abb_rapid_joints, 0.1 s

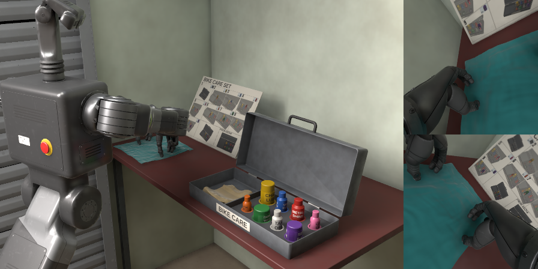R joints 73 -6 -92 52 39 -62 70, 598 94 15, 0 0 -100, 100 4 0, 46, tips 15 16 124, 24 77 125, 6 77 125, -10 40 66, -21 39 59. L joints 47 21 -25 62 24 -63 14, 658 274 15, 0 0 -100, -100 -4 0, 46, tips 15 -17 124, 23 -77 125, 6 -78 125, -10 -40 66, -21 -39 59. Torso joints 303. Base. Camera -780 -1042 736, 77 53 -34, 56 -83 -2
T_ROB_R: MoveAbsJ [72.8,-5.8,-91.6,51.9,39.2,-61.6,69.6], vmax, fine, tool0;
T_ROB_R: g_MoveTo 46.0;
T_ROB_R: Set_thumb [14.7,16.3,124.1];
T_ROB_R: Set_index [23.7,77.2,125.4];
T_ROB_R: Set_middle [6.2,77.4,125.3];
T_ROB_R: Set_ring [-9.8,40.2,65.9];
T_ROB_R: Set_little [-21.0,39.5,59.2];
T_ROB_L: MoveAbsJ [47.4,20.5,-25.0,61.6,23.7,-63.2,14.1], vmax, fine, tool0;
T_ROB_L: g_MoveTo 45.8;
T_ROB_L: Set_thumb [15.1,-16.6,124.0];
T_ROB_L: Set_index [23.4,-77.3,125.1];
T_ROB_L: Set_middle [6.4,-77.6,124.8];
T_ROB_L: Set_ring [-9.9,-40.1,65.9];
T_ROB_L: Set_little [-21.4,-38.7,59.5];
Set_torso [302.8];
Set_base [0.0,0.0,0.0];

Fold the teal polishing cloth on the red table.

T_ROB_R: MoveAbsJ [72.6,-6.1,-91.6,51.1,39.3,-61.2,69.3], vmax, fine, tool0;
T_ROB_R: g_MoveTo 46.2;
T_ROB_R: Set_thumb [14.8,16.1,124.1];
T_ROB_R: Set_index [23.7,77.3,125.4];
T_ROB_R: Set_middle [6.2,77.7,125.5];
T_ROB_R: Set_ring [-9.8,40.1,66.4];
T_ROB_R: Set_little [-21.7,39.5,59.6];
T_ROB_L: MoveAbsJ [47.4,20.5,-25.1,61.1,23.8,-62.8,14.0], vmax, fine, tool0;
T_ROB_L: g_MoveTo 46.1;
T_ROB_L: Set_thumb [15.0,-15.8,125.0];
T_ROB_L: Set_index [23.4,-77.5,125.1];
T_ROB_L: Set_middle [6.5,-77.8,124.9];
T_ROB_L: Set_ring [-9.9,-40.2,65.2];
T_ROB_L: Set_little [-20.9,-38.9,59.2];
